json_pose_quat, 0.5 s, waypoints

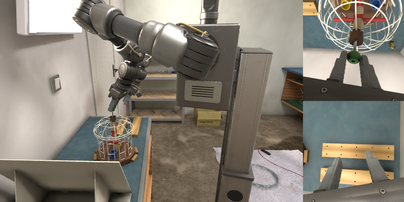R 548 -275 1020, 42 24 -87, 49 -87 0, 44. L 465 39 1107, 48 0 -88, 0 100 0, 25. Base. Camera 22 800 1451, 29 -90 -34, -95 -30 -1
{"right": {"position": [0.548, -0.275, 1.020], "rotation": [0.063, -0.937, -0.245, -0.242], "gripper": 0.044}, "left": {"position": [0.465, 0.039, 1.107], "rotation": [0.248, 0.002, 0.969, 0.001], "gripper": 0.025}, "base": [0.000, 0.000, 0.000]}

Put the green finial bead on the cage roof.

{"right": {"position": [0.548, -0.276, 1.020]}, "left": {"position": [0.465, 0.037, 1.094], "gripper": 0.001}}
